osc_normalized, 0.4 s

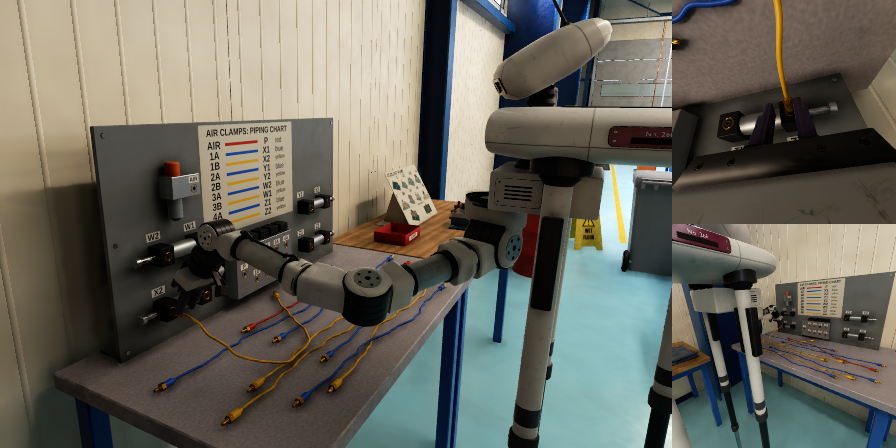R 877 324 976, 51 -1 -86, 2 100 0, 26. Base. Camera 63 1070 1443, 46 -85 -24, -88 -48 1

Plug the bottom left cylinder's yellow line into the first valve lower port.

[-0.124, -0.550, 0.036, 0.010, 0.011, -0.245, 0.52, 0.000, 0.000, 0.000]
